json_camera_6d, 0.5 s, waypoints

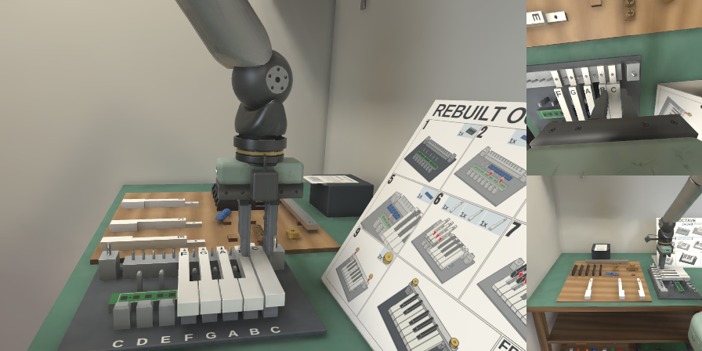R -9 97 525, -3 98 21, 98 -1 20, 21. Base. Camera 262, 4 -98 -21
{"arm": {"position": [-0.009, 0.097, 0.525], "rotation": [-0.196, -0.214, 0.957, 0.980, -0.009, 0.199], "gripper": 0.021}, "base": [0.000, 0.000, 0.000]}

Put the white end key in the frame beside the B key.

{"arm": {"position": [-0.009, 0.097, 0.525], "rotation": [-0.187, -0.212, 0.959, 0.982, 0.000, 0.191], "gripper": 0.036}, "base": [0.000, 0.000, 0.000]}
